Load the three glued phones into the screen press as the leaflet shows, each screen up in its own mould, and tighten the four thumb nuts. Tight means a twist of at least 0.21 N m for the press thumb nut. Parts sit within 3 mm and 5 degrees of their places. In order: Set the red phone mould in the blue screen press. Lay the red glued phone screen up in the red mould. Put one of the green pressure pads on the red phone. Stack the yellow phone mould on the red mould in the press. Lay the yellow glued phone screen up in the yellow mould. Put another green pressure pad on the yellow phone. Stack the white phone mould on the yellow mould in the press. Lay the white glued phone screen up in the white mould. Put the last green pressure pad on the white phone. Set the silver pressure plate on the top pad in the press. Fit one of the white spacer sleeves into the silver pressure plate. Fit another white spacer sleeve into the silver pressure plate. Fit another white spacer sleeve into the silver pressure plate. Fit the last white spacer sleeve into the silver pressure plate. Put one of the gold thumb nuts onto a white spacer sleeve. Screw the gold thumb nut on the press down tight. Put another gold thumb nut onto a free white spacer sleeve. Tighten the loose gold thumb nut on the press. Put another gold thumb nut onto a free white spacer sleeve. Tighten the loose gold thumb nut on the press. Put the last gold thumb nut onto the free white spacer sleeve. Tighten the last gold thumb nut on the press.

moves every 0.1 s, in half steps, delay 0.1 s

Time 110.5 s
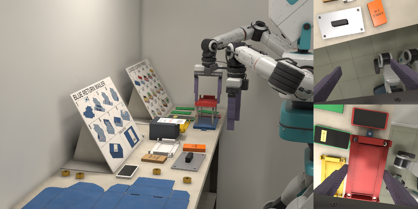C513 R563613760500600500597500477094e626530797 L572606636500600500531500595128e596550566

R500554500
R500562500e488518500
R500560500
R500560500
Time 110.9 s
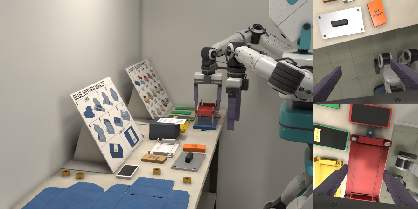C513 R563624760500600500597500477094e624533797 L572606636500600500531500595128e596550566

R500558500
R502540500
R502518500
R500504500e499510504
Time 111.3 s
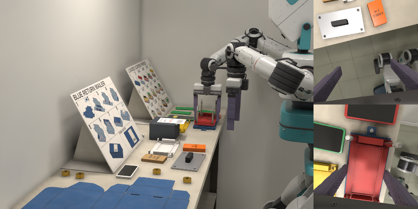C513 R563635760500600500597500477094e621538797 L572606636500600500531500595128e596550566

hold
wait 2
R500500500500500500510
R500500500500500500507
hold
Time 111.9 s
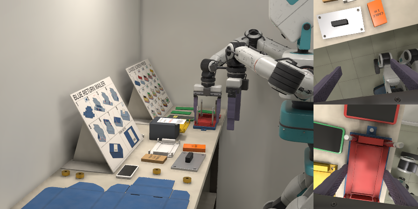C513 R563636760500600500597500477094e621540798 L572606636500600500531500595128e596550566

hold
hold
hold
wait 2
R500470500
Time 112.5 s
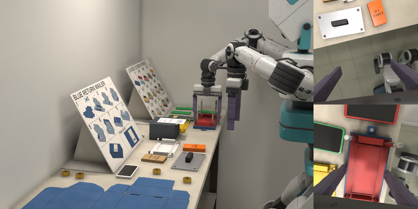C513 R563636760500600500597500477101e621540798 L572606636500600500531500595128e596550566

R500436500
R500404500
R501388504500504500500
R502396520502524500500e529454494
